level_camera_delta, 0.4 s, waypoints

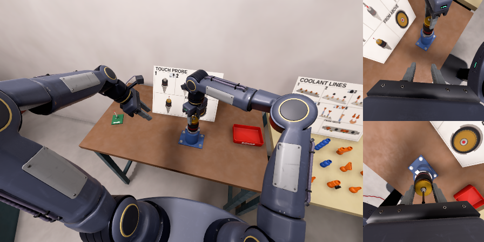R 61 556 468, 0 100 0, 77 0 64, 45. L -145 471 430, 49 86 13, 25 0 -97, 40. Base. Head 10 50. Camera 743, 0 77 64, 100 0 0

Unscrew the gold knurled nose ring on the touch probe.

R500500500500500500515 L500500500500500500500 B500500500
